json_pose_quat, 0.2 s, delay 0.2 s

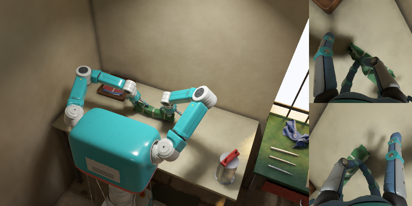R 482 -129 102, 39 -1 -92, -92 0 -39, 0, tips 0 -6 120, 83 0 119, 0 4 119, -75 0 122. L 481 119 101, 39 0 -92, 92 0 39, 0, tips 0 4 123, 75 0 122, 0 -8 123, -76 0 122. Base. Camera -716 -554 1460, 64 29 -71, 41 -91 0
{"right": {"position": [0.482, -0.129, 0.102], "rotation": [0.140, -0.694, 0.691, -0.145], "gripper": 0.000, "thumb": [0.000, -0.006, 0.120], "index": [0.083, 0.000, 0.119], "middle": [0.000, 0.004, 0.119], "ring": [-0.075, 0.000, 0.122]}, "left": {"position": [0.481, 0.119, 0.101], "rotation": [0.142, 0.694, 0.692, 0.140], "gripper": 0.000, "thumb": [0.000, 0.004, 0.123], "index": [0.075, 0.000, 0.122], "middle": [0.000, -0.008, 0.123], "ring": [-0.076, 0.000, 0.122]}, "base": [0.000, 0.000, 0.000]}

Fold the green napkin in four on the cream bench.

{"right": {"position": [0.455, -0.129, 0.079], "rotation": [0.145, -0.692, 0.691, -0.150], "thumb": [0.000, 0.010, 0.109], "index": [0.085, 0.000, 0.117], "middle": [0.000, -0.017, 0.102]}, "left": {"position": [0.454, 0.119, 0.077], "rotation": [0.149, 0.692, 0.691, 0.145], "thumb": [0.000, -0.017, 0.106], "middle": [0.000, 0.023, 0.098]}}
